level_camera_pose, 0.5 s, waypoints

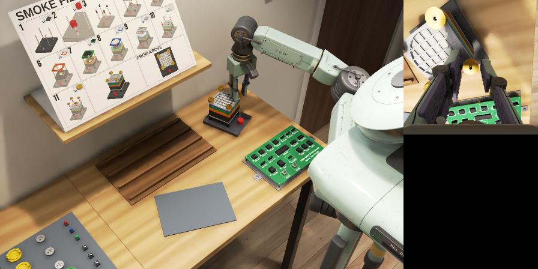R 136 1042 1227, 0 100 0, 89 0 46, 27. Base. Camera 1164, 0 71 70, 100 -1 0
R534761557500600500589500546027 B500500500

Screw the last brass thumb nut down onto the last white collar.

R534761557500600500593500538012
